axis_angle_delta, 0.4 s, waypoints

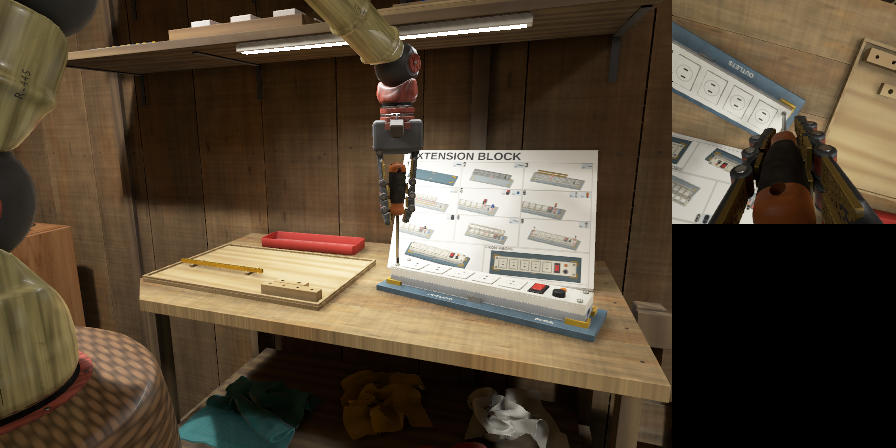R 699 -48 958, 1 0 -100, -57 82 -1, 27. Base. Camera -48 -530 1130, 74 64 -21, 65 -76 -2

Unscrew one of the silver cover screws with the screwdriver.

position: -0.2 0.0 -0.3; rotation: -0.01 0.01 1.00 54.1; gripper: 0.0
base: 0.0 0.0 0.0
